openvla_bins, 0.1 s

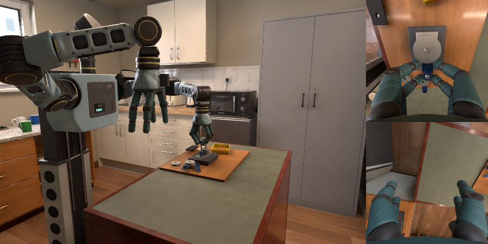R -85 1 622, 1 98 18, 27 -17 95, 112, tips 19 -66 131, 19 66 131, -19 66 131, -19 -66 131. L 86 90 1106, 1 98 18, 86 8 -50, 16, tips 19 17 130, 19 -16 130, -19 -15 130, -19 17 130. Base. Camera 1253, -1 -98 -18

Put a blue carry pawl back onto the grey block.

128 128 128 128 128 128 255 128 128 128 128 128 128 128 128 128 128 128 128 128 134 129 128 128 128 3 128 128 128 128 128 128 128 128 128 128 128 128 128 128 128
